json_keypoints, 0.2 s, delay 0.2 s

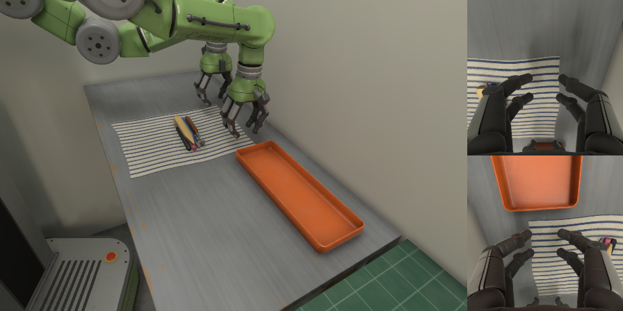R 601 138 50, 0 0 -100, -91 -41 0, 40, tips 18 -28 147, 18 28 147, -18 28 147, -18 -28 147. L 525 306 51, 0 0 -100, 92 40 0, 40, tips 18 28 147, 18 -28 146, -18 -28 146, -18 28 146. Base. Camera 506 -495 448, 9 79 -61, 100 -6 7
{"right": {"points": [600.3, 138.0, 169.5, 628.1, 150.0, 49.6, 573.2, 125.7, 49.4], "thumb": [18.4, -28.2, 146.8], "index": [18.4, 27.8, 146.6], "middle": [-18.4, 27.7, 146.6], "ring": [-18.4, -27.6, 146.6]}, "left": {"points": [525.0, 306.5, 170.7, 552.8, 318.1, 50.7, 497.7, 293.9, 50.7], "thumb": [18.4, 28.2, 146.8], "index": [18.4, -28.1, 146.2], "middle": [-18.4, -28.0, 146.2], "ring": [-18.4, 27.6, 146.4]}, "base": [0.0, 0.0, 0.000]}

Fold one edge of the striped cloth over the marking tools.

{"right": {"points": [597.5, 125.0, 170.0, 625.3, 136.2, 50.0, 569.9, 113.1, 50.0], "thumb": [18.4, -28.3, 146.8], "index": [18.4, 27.9, 146.6], "middle": [-18.4, 27.8, 146.6], "ring": [-18.4, -27.7, 146.6]}, "left": {"points": [527.1, 296.2, 170.8, 555.2, 307.2, 50.8, 499.1, 284.0, 50.9], "thumb": [18.4, 28.6, 146.4], "index": [18.4, -28.4, 146.2], "middle": [-18.4, -28.3, 146.3], "ring": [-18.4, 27.4, 146.4]}, "base": [4.4, -2.8, 0.020]}
